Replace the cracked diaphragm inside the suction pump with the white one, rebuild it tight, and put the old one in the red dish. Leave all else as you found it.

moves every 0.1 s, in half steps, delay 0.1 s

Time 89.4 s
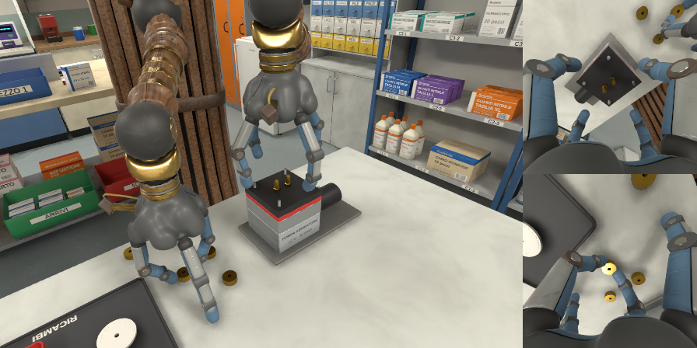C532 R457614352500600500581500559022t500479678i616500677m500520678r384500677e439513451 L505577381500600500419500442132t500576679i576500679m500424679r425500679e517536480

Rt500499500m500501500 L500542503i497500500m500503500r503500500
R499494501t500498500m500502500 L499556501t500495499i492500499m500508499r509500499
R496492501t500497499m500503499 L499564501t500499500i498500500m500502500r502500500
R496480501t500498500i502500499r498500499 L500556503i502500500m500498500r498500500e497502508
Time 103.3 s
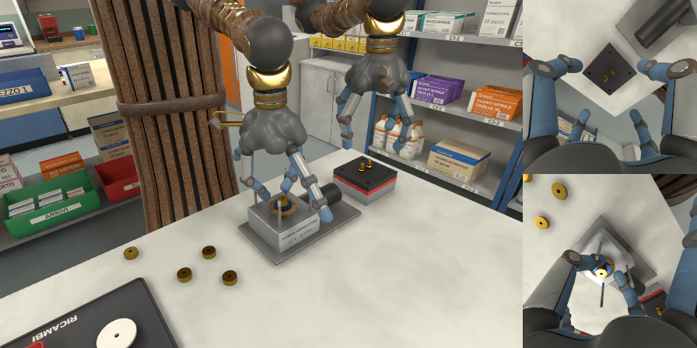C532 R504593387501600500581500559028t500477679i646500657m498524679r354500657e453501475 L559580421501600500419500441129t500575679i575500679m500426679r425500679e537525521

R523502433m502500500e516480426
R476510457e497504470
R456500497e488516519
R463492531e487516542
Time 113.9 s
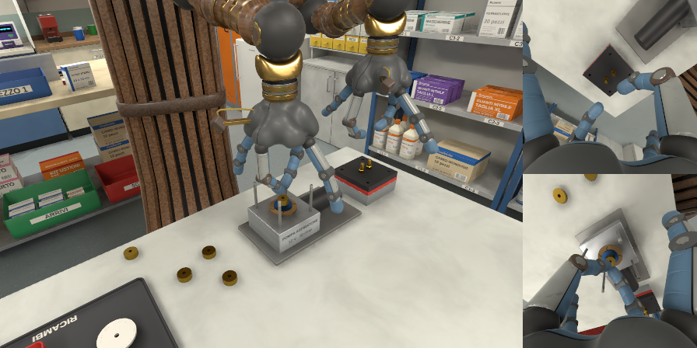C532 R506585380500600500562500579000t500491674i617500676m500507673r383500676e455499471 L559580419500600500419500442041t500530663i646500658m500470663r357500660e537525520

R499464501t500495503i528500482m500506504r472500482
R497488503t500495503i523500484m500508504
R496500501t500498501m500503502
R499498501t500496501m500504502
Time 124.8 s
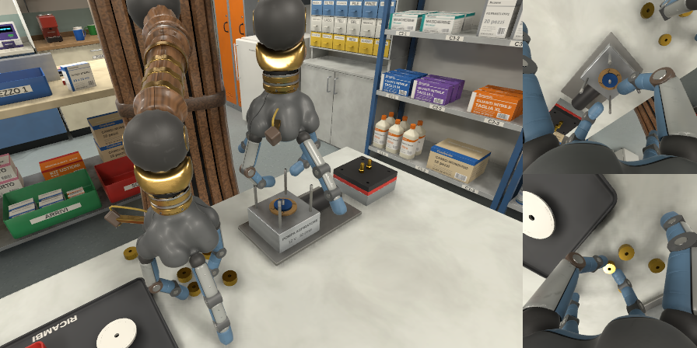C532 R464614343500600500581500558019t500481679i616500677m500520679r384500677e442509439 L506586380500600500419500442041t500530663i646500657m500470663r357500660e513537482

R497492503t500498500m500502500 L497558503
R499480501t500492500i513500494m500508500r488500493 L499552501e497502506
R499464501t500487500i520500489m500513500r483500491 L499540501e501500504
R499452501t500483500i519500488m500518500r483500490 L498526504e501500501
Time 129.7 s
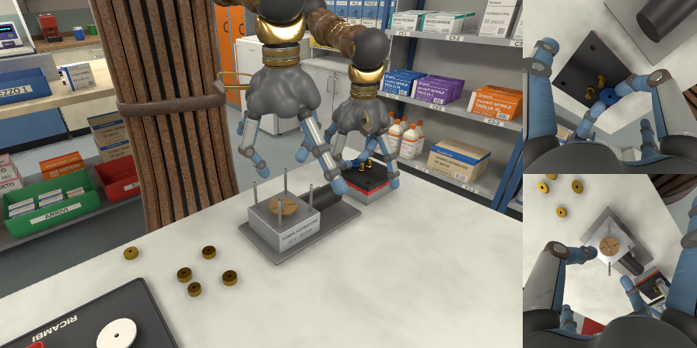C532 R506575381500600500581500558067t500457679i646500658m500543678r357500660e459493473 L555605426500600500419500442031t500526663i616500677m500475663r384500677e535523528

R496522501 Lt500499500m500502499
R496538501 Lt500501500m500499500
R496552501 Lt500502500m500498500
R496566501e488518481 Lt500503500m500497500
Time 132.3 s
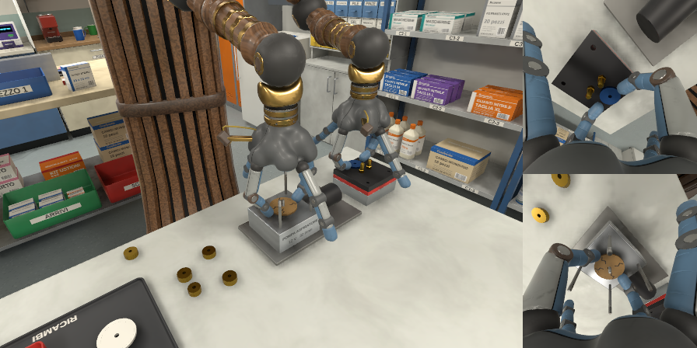C532 R506598380500600500581500558052t500464678i630500669m500536677r370500669e454500467 L555605426500600500419500442041t500530663i640500663m500469663r355500659e535523528

R497480503i492500505r508500505 Li503500497
R497478503i492500504r508500504 Li503500497
R499474501i491500504m500488496r509500504 Li503500497
R497460500e512482508
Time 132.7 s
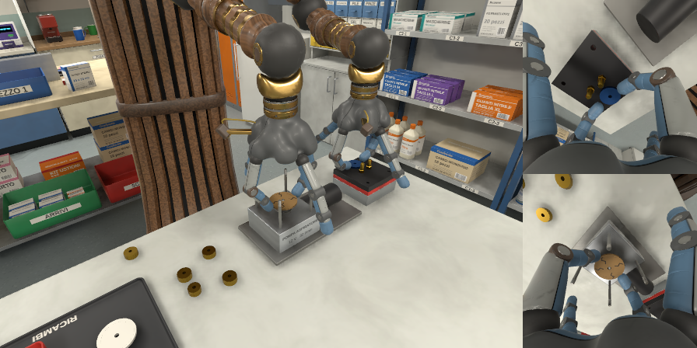C532 R506594380500600500581500558052t500464678i621500674m500536677r379500674e455499469 L555605426500600500419500442041t500530663i638500665m500469663r355500659e535523528

R497440503500498500500e516476512 Li505500496
R500428503e518476513
R497424503e518476511
R485438492500498500500e513482502 Li505500496
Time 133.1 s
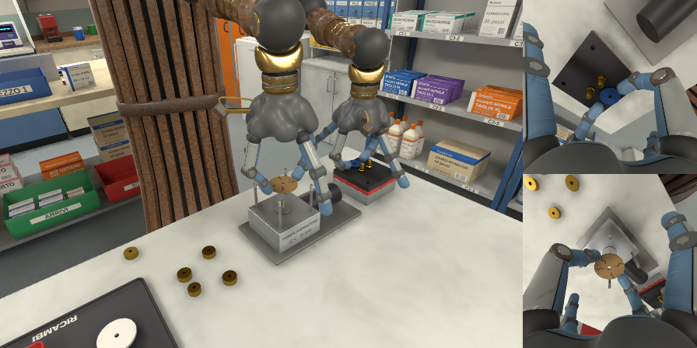C532 R506581380500600500581500559052t500464678i616500676m500536678r384500676e458495473 L555605426500600500419500442041t500530663i641500662m500469663r355500659e535523528

R467466476500490500500e503496486 Li505500496
R447490457501486501500e496510472
R430498445501484501500e490516463
R421500437500484500500e486518458 Li502500498
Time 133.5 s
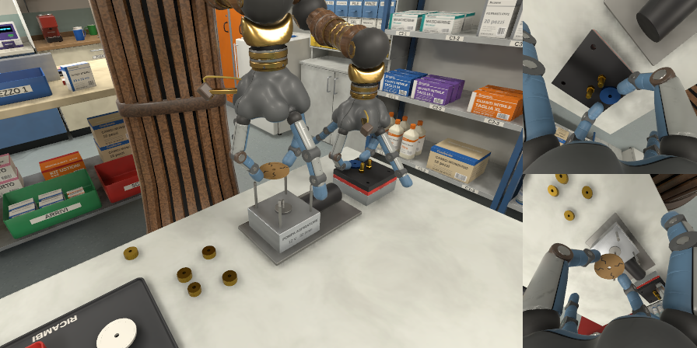C532 R500575376500600500577500564052t500464678i616500676m500536678r384500676e458495471 L555605427500600500419500442041t500530663i645500659m500469663r355500659e535523528

R419502436500484500500e485518454
R416508436500484500500e484520450
R416514436500484500500e481522450
R419516436497484500500e478520447
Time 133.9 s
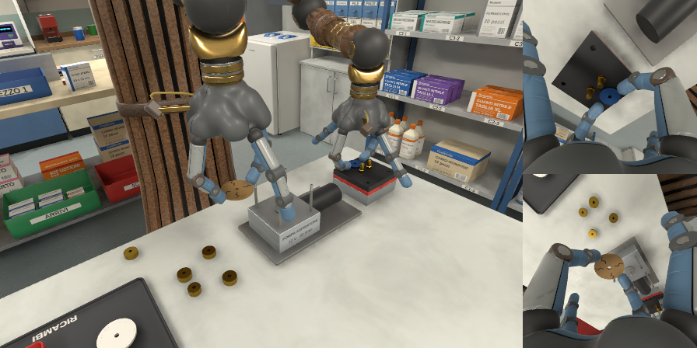C532 R481576359500600501567499574052t500464678i616500676m500536678r384500676e453501458 L555605426500600500419500442041t500530663i644500659m500469663r355500659e535523528

R418518434497484500500e477518445
R419518436500486500500e476516441
R416518436500486500500e473516438
R418518437499484499500e471514439
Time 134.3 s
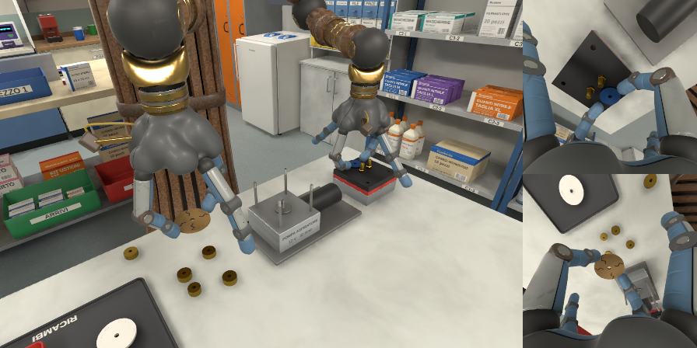C532 R463580345500600501558500582052t500464678i616500676m500536678r384500676e448504446 L555605426500600500419500442041t500530663i644500659m500469663r355500659e535523528

R419518436497484500500e471512439
R419518436499484501500e469510436
R419518436499484499500e466506433
R418516434499484499500e465504435
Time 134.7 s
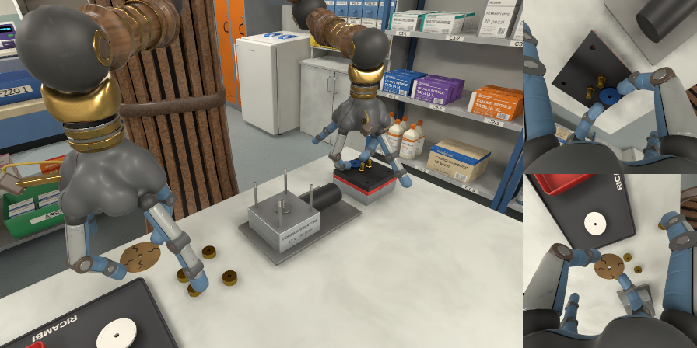C532 R448584332500600501548500588052t500464678i616500676m500536678r384500676e443506436 L555605426500600500419500442041t500530663i644500659m500469663r355500659e535523528

R418518437497484500500e463502433
R418518437497486500500e460498433
R418516437497486500500e455498430
R419516436497484500500e436512434
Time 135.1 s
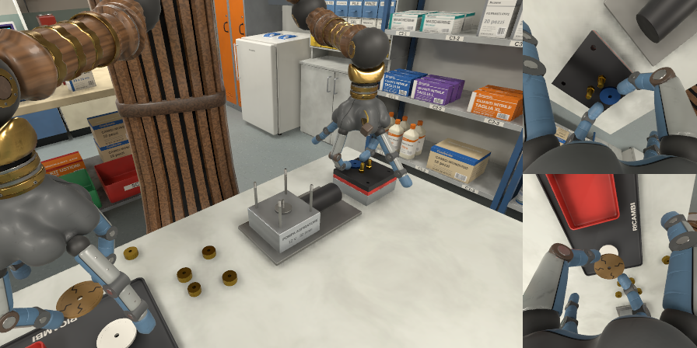C532 R428589316500600501536499593052t500464678i616500676m500536678r384500676e432506417 L555605426500600500419500442041t500530663i644500659m500469663r355500659e535523528

R419518436499484499500e416520433
R424520444499488499500e415518440
R438522454e436504451
R459524470
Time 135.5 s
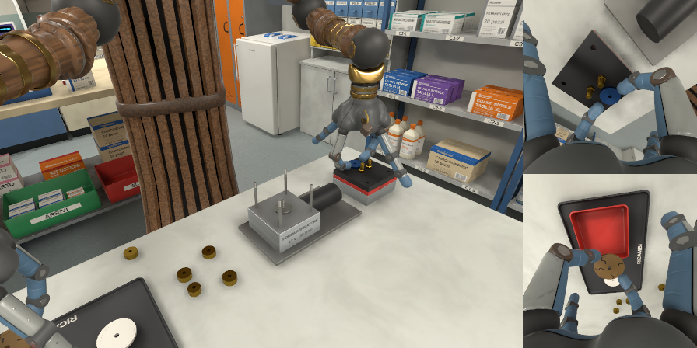C532 R414593303500600501527499596052t500464678i616500676m500536678r384500676e419509406 L555605426500600500419500442041t500530663i644500659m500469663r355500659e535523529

R479520484
R493514495497500500500
hold
hold
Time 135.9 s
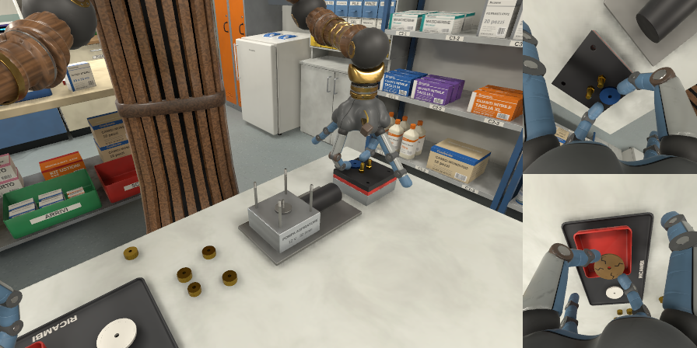C532 R408598299500600500526500597052t500464678i616500676m500536678r384500676e413509401 L555605426500600500419500442041t500530663i644500659m500469663r355500659e535523529

R497498500
hold
hold
R500506500t500508497i499500501m499488495r501500501
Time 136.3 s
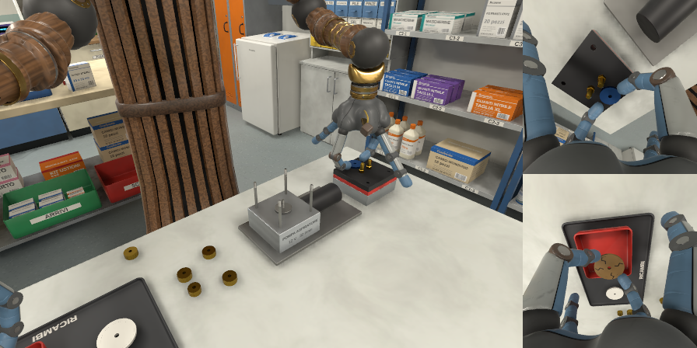C532 R408598298500600500526500597052t500464678i616500676m500536678r384500676e413509401 L555605426500600500419500442041t500530663i644500659m500469663r355500659e535523528

R502518496
R503532492
R503542492
R502546496
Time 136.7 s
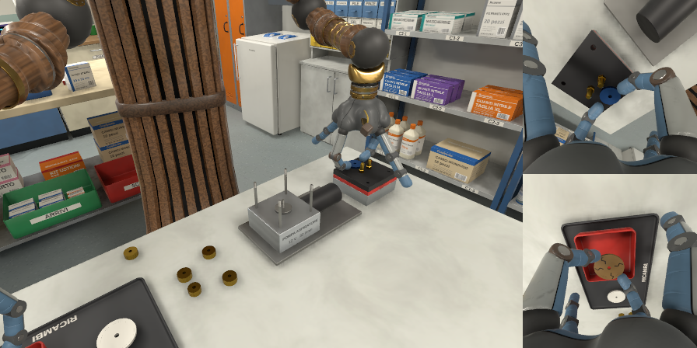C532 R409602297500600500526500597052t500464678i615500677m499536678r385500677e411508399 L555605427500600500419500442041t500530663i644500659m500469663r355500659e535523528

R499542501
R497528503
R497514503
R499504501
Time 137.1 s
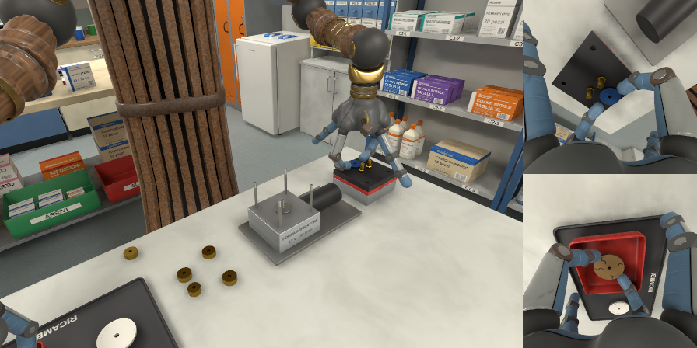C532 R409611296500600500526500597052t500464678i615500677m499536678r385500677e407507395 L555605426500600500419500442041t500530663i644500659m500469663r355500659e535523529

hold
hold
Rt500506498m501491497
Rt500502499m500497499
R497496503t500499500m500501500
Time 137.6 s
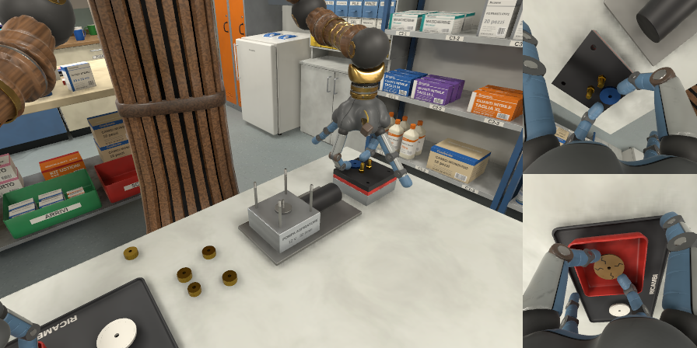C532 R409612296500600500526500597052t500464678i615500677m499536678r385500677e407507395 L555605426500600500419500442041t500530663i644500659m500469663r355500659e535523529

R497494503t500499500m500501500
Rt500498500m500502500
R498494504t500498500m500502500
R498484504t500496500i515500492m500504500r485500492
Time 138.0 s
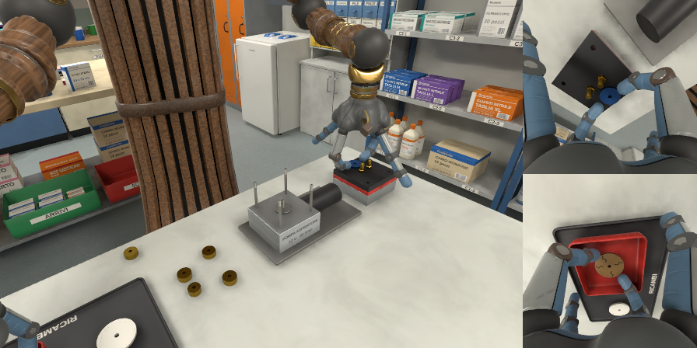C532 R409611296500600500526500597056t500462678i615500677m499537678r385500677e407507395 L555605426500600500419500442041t500530663i644500659m500469663r355500659e535523529

R499476501i517500491m500504501r480500489
R499476501t500497501i517500490m500504501r478500486
R501478504500502500500i516500489r483500488e513492499
R514472515500514500500i514500490r489500491e526498514
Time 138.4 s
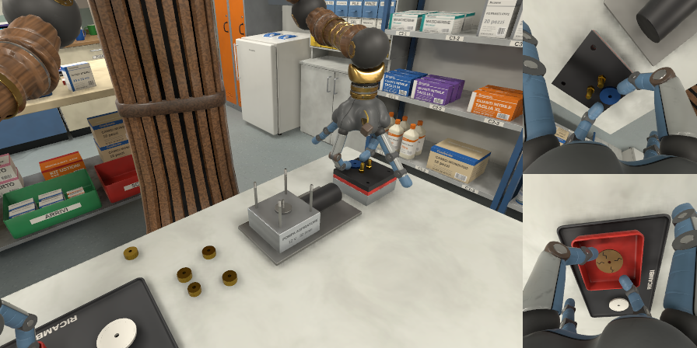C532 R409607296500600500526500596065t500458679i632500668m499542679r364500665e410507397 L555605426500600500419500442041t500530663i644500659m500469663r355500659e535523529

R530468530500528500500i510500492r493500495e537504528
R550478549501536501500i505500496e543512544
R570486561503536500500i502500498r498500499e544514554
R578494567501534499500m501500500e544514560
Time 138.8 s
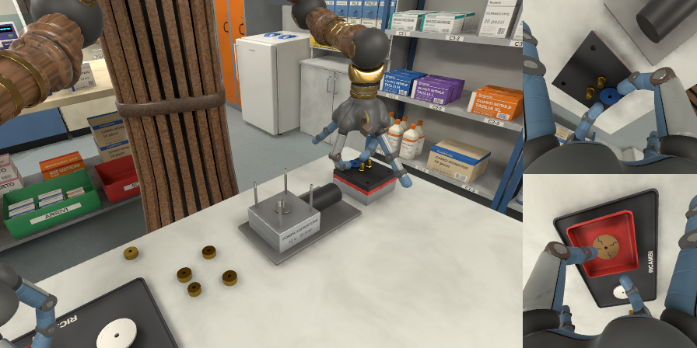C532 R416602302500600499543500590066t500457679i644500659m499543679r355500658e416509405 L555605426500600500419500442041t500530663i644500659m500469663r355500659e535523529

R575498567500536500500e540510558
R565502559501536501500i503500497r499500499e535504547
R553502546503534500500
R535502533501534499500
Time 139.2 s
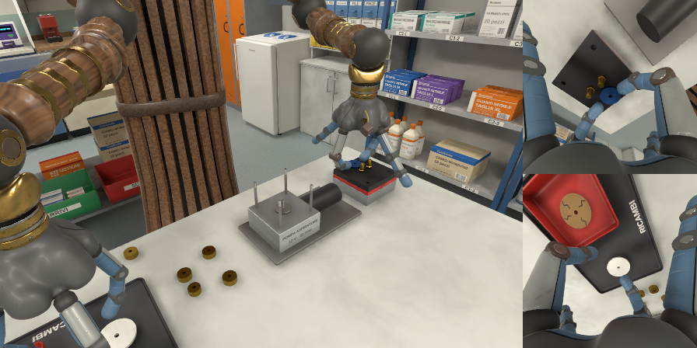C532 R434602317500600499568501573066t500457679i642500661m500543679r355500659e427513421 L555605427500600500419500442041t500530663i644500659m500469663r355500659e535523528

R520502519501532499500
R507502510501520499500
R501500504
R499498501500500500500
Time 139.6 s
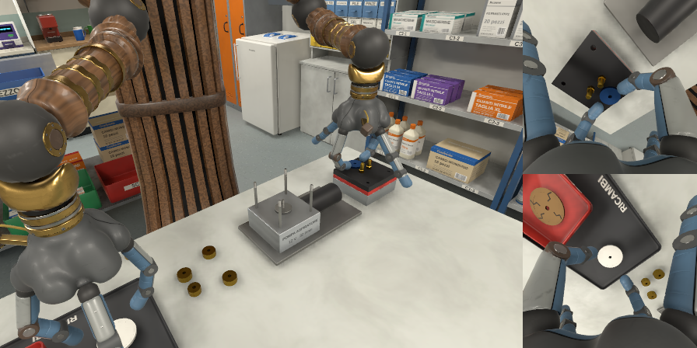C532 R438602320500600500581500559066t500457679i643500660m500543679r355500659e428513423 L555605426500600500419500442041t500530663i644500659m500469663r355500659e535523528

R499498501
R499500501
R499510501
R497524503
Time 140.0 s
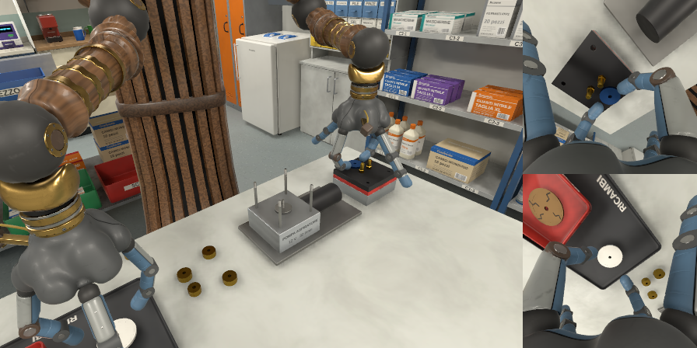C532 R438603320500600500581500559066t500457679i643500660m500543679r355500659e428513422 L555605426500600500419500442041t500530663i644500659m500469663r355500659e535523528

R497540503
R497548503e492498483
R497538503
R499520501
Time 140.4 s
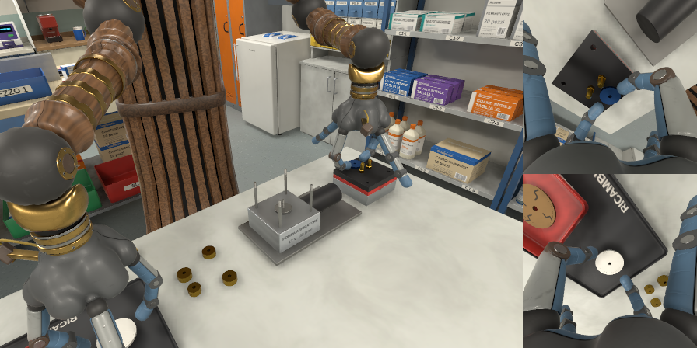C532 R438611321500600500581500559066t500457679i643500660m500543679r355500659e427513421 L555605426500600500419500442041t500530663i644500659m500469663r355500659e535523528

R499506501
hold
hold
Rm499501500
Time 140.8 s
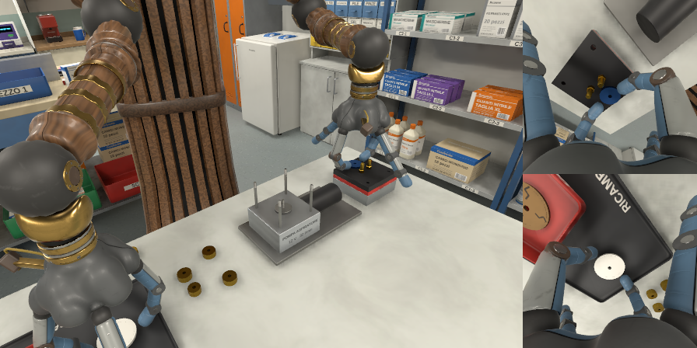C532 R438613321500600500581500559066t500457679i643500660m500543679r355500659e426513420 L555605427500600500419500442041t500530663i644500659m500469663r355500659e535523528

Rt500503500i503500497m499498500
Rt500509500m500492500
Rt500502499m500497499r499500499
Rt500507497i501500499m500491497r501500501
Rt500510496i497500502m500486495r505500504
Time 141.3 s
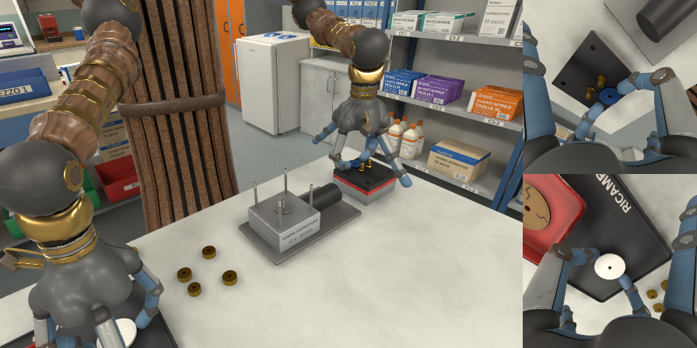C532 R438613321500600500581500559057t500461678i642500661m500538678r356500659e426513420 L555605426500600500419500442041t500530663i644500659m500469663r355500659e535523528

Rt500512496i494500505m500485495r509500507
Rt500510497i493500505r509500507
R497496503i495500504r508500506
R497494503i496500503r508500505
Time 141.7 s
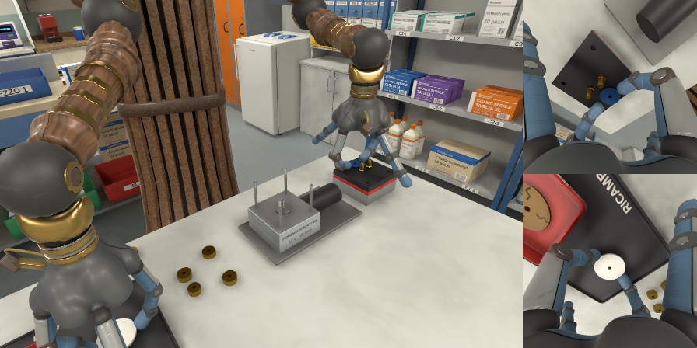C532 R438613321500600500581500559053t500463678i633500668m500536678r366500667e426513420 L555605426500600500419500442041t500530663i644500659m500469663r355500659e535523528

R499490501i494500504r508500505
R499484501i497500502r508500505
R499478501r508500505
R497474503i499500501
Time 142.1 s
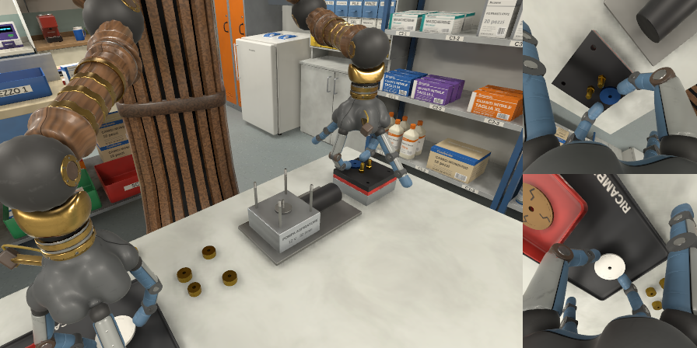C532 R438611321500600500581500559053t500463678i629500671m500536678r374500672e426513421 L555605426500600500419500442041t500530663i644500659m500469663r355500659e535523528

R499474501
R500474503i499500500
R512468513
R526460528
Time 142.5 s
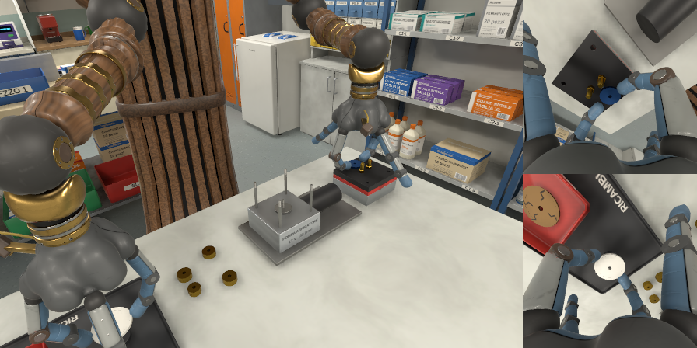C532 R439604322500600500581500559053t500463678i624500674m500536678r379500675e428513424 L555605426500600500419500442041t500530663i644500659m500469663r355500659e535523528

R546456544e529496541
R560454556e535494550
R570452564e533496554
R569454567e529496552
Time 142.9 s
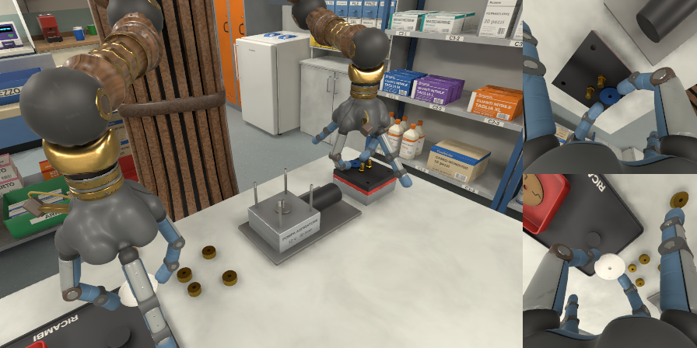C532 R452594333500600499581500559053t500463678i622500675m500536678r379500675e435514436 L555605427500600500419500442041t500530663i644500659m500469663r355500659e535523528

R571456565e529492549
R571456565e528490545
R571456565e526488544
R571456565e528486542
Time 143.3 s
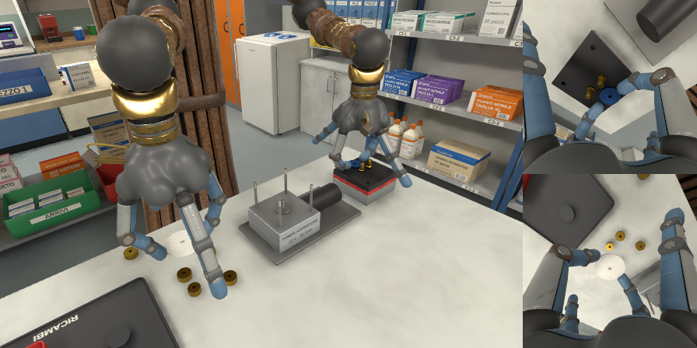C532 R468585347500600499581500559053t500463678i622500675m500536678r379500675e440512448 L555605426500600500419500442041t500530663i644500659m500469663r355500659e535523528

R571456565e528484542
R571456565e528482539
R572464567e524480538
R575474570e523480536
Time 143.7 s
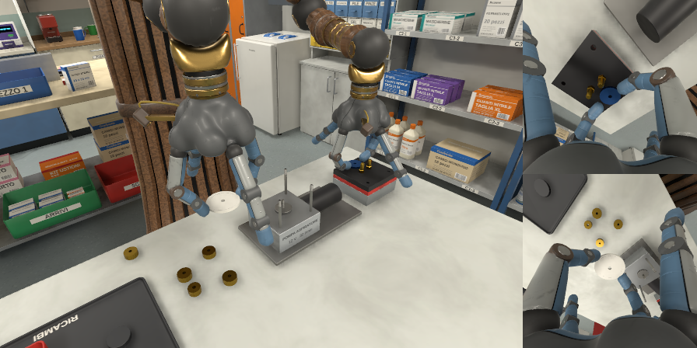C532 R482577359500600499581500559053t500463678i622500675m500536678r379500675e444510456 L555605427500600500419500442041t500530663i644500659m500469663r355500659e535523528

R576486571e521482535
R575494570e518482532
R565496559e516484526
R552498547e513486518
